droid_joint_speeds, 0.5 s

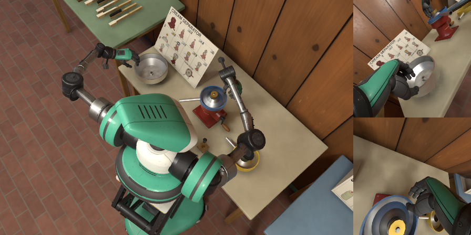R joints 82 19 -65 82 48 -108 91, 575 -57 203, -21 18 -96, 73 -63 -28, 20, tips 15 29 125, 21 64 125, 3 64 126, -13 64 121, -27 67 110. L joints 64 89 -77 72 162 -58 -97, 473 506 133, 25 -25 -93, -64 68 -36, 28, tips 15 -26 124, 21 -68 125, 4 -69 125, -13 -69 122, -27 -71 109. Torso joints 214. Base. Camera -248 -277 1502, 38 25 -89, 56 -83 1

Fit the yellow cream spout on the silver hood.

[0.12, 0.66, -0.26, 0.63, 0.33, 0.16, 0.08, 0.77, 0.002, -0.002, -0.002, 0.000, 0.000, 0.000, 0.002, 0.003, -0.001, 0.002, 0.002, 0.001, 0.000, 0.000, 0.000, 0.00, 0.00, 0.00, -0.01, 0.00, 0.00, 0.00, 0.71, 0.000, 0.000, 0.000, 0.000, 0.000, 0.000, 0.000, 0.000, 0.000, 0.000, 0.000, 0.000, 0.000, 0.000, 0.000, 0.000, 0.000, 0.000, 0.000]
